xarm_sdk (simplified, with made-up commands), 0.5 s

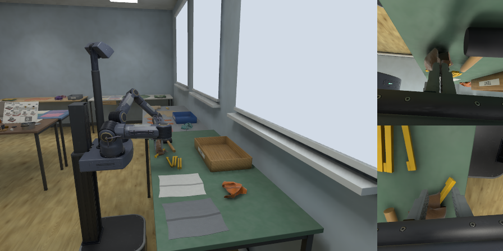R 368 55 83, 0 0 -100, -99 -14 1, 39. L 384 379 76, 2 -75 -66, 100 3 0, 2. Base. Camera 312 -1622 688, 17 95 -25, 99 -17 0
right.set_servo_cartesian([368.2, 55.1, 82.9, 179.7, -0.2, -82.0])
right.set_gripper_position(301)
left.set_servo_cartesian([384.4, 379.3, 76.0, -179.8, 48.9, 91.6])
left.set_gripper_position(16)
base.move(0.0, 0.0, 0.0)

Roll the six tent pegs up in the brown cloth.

right.set_servo_cartesian([364.4, 47.8, 68.1, 179.6, -0.4, -103.9])
left.set_servo_cartesian([384.4, 379.2, 76.2, -179.7, 48.9, 91.6])
left.set_gripper_position(0)
base.move(0.0, -0.1, 0.0)
